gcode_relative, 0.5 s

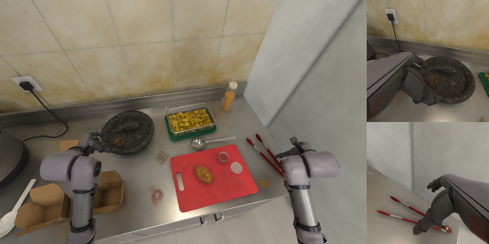R 542 -453 127, 38 18 -91, 43 -90 0, 96, tips 15 -12 123, 26 105 124, 5 107 125, -11 40 66, -27 37 59. L 559 320 163, 40 -41 -82, -71 -70 0, 46, tips 15 -5 124, 24 -87 126, 5 -44 74, -11 -40 66, -27 -38 59. Base. Head 0 52. Camera 235 -1 717, 62 0 -78, 0 -100 0

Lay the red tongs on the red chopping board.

T2 G91 G1 X0.0 Y0.0 Z0.0 A0.0 B0.0 C0.0 S45.7
M100 (base) 0.1 0.4 0.0
